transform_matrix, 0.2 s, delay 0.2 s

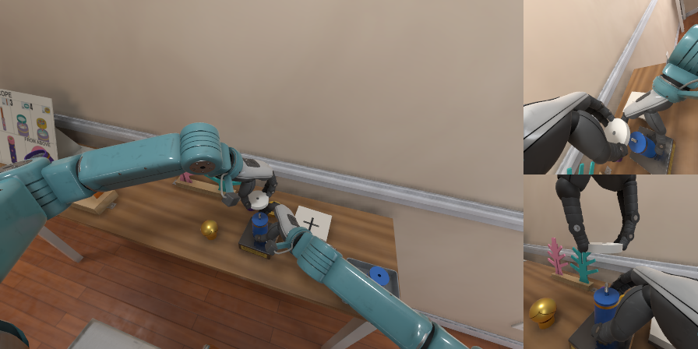R 459 133 871, 5 68 -73, 98 12 18, 59, tips 15 10 124, 21 84 125, 4 84 125. L 459 141 985, 0 0 -100, -83 56 0, 43, tips 16 -18 124, 21 -77 125, 4 -77 126. Base. Camera 127 24 1422, 67 22 -71, 31 -95 0
right matrix: -0.204 0.978 0.050 0.459 0.721 0.115 0.683 0.133 0.662 0.176 -0.728 0.871; gripper: 0.059; thumb: 0.015 0.010 0.124; index: 0.021 0.084 0.125; middle: 0.004 0.084 0.125
left matrix: -0.558 -0.830 0.000 0.459 -0.830 0.558 -0.002 0.141 0.002 -0.001 -1.000 0.985; gripper: 0.043; thumb: 0.016 -0.018 0.124; index: 0.021 -0.077 0.125; middle: 0.004 -0.077 0.126
base: 0.000 0.000 0.000

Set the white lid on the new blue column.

right matrix: 0.063 0.968 0.243 0.459 0.460 -0.244 0.854 0.132 0.886 0.058 -0.461 0.867; thumb: 0.015 0.009 0.124
left matrix: -0.572 -0.820 0.000 0.459 -0.820 0.572 -0.002 0.136 0.002 -0.001 -1.000 0.988; gripper: 0.029; thumb: 0.019 -0.056 0.111; index: 0.020 -0.049 0.118; middle: 0.004 -0.063 0.122
